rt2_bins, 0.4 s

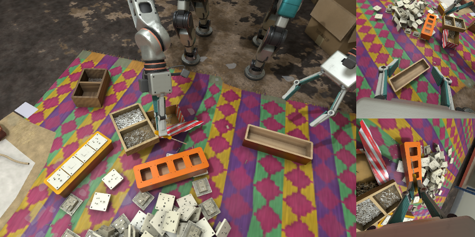R 684 -94 182, 54 25 -81, 58 59 57, 11. L 504 295 226, 46 -45 -77, -71 -71 0, 104. Camera 1033 85 772, -55 -20 -81, -33 95 -1

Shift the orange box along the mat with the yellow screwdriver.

0 143 152 121 99 111 168 255 128 128 128 128 128 128 71
